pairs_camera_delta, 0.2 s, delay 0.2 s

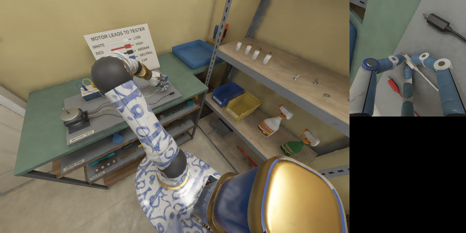R -63 -211 789, 57 16 80, -64 70 32, 16, tips 0 -17 145, 14 8 145, -14 7 145. Camera 551, 0 -59 -81

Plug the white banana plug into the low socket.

position x=+0 y=+0 z=+0 grip=-7 thumb thumb_x=+0 thumb_y=+24 thumb_z=-14 index index_x=-30 index_y=-17 index_z=-23 middle middle_x=+30 middle_y=-17 middle_z=-24
